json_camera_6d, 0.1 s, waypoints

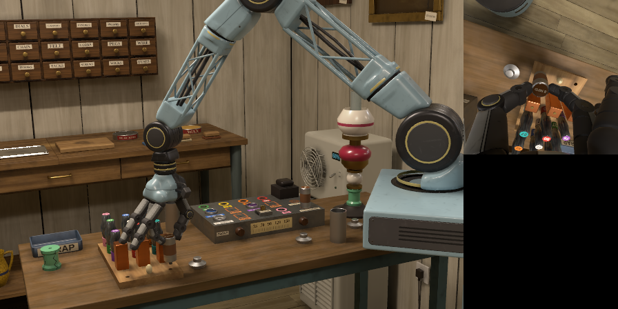R -172 219 1614, 3 98 21, -79 15 -60, 27, tips 0 -27 174, 30 121 160, 0 23 177, -30 120 160. Base. Camera 669, -3 -98 -21
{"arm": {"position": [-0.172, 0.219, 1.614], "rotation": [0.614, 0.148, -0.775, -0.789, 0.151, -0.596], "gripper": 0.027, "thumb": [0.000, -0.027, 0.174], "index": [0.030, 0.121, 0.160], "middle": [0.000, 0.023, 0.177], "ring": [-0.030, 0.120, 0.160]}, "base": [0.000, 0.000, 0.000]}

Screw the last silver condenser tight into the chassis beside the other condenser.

{"arm": {"position": [-0.171, 0.219, 1.614], "rotation": [0.607, 0.162, -0.778, -0.795, 0.149, -0.589], "gripper": 0.012, "thumb": [0.000, 0.013, 0.153], "index": [0.030, 0.126, 0.155], "middle": [0.000, -0.037, 0.134], "ring": [-0.030, 0.126, 0.156]}, "base": [0.000, 0.000, 0.001]}
